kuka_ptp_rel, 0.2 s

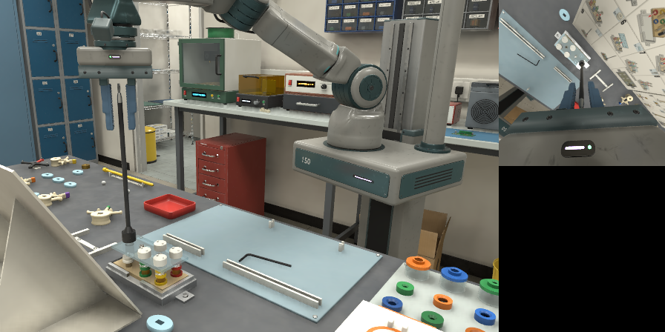R joints 19 58 57 56 -45 86 -42, 713 51 271, 0 0 -100, 92 -38 0, 24. Torso joints 544. Camera 922 724 385, -56 -79 -27, -82 57 2

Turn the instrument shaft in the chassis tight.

PTP_REL {A1 -0.77, A2 -0.90, A3 -2.66, A4 0.33, A5 1.79, A6 -1.08, A7 21.40}
GRIP(0.0)
SET_torso({t1 1.7})
